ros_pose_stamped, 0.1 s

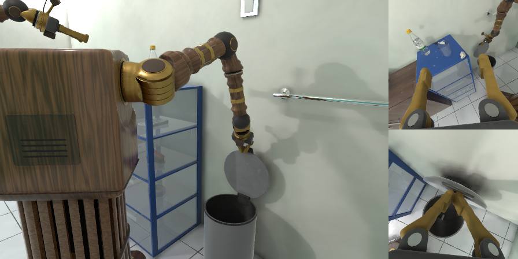R 415 -598 609, 55 -24 -80, -52 -85 -10, 0. L 369 71 1091, 48 -80 -36, -87 -48 -8, 100. Camera -634 -311 994, 96 -5 -26, -5 -100 0
right_pose: {position: {x: 0.4147, y: -0.5978, z: 0.6093}, orientation: {x: 0.908, y: -0.275, z: 0.314, w: 0.038}}
right_gripper: {position: 0.0000}
left_pose: {position: {x: 0.3695, y: 0.0708, z: 1.0911}, orientation: {x: 0.699, y: -0.439, z: 0.503, w: 0.256}}
left_gripper: {position: 0.1000}

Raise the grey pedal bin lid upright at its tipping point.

right_pose: {position: {x: 0.4246, y: -0.6084, z: 0.6112}, orientation: {x: 0.909, y: -0.274, z: 0.311, w: 0.042}}
left_pose: {position: {x: 0.3693, y: 0.0707, z: 1.0911}, orientation: {x: 0.699, y: -0.439, z: 0.504, w: 0.255}}
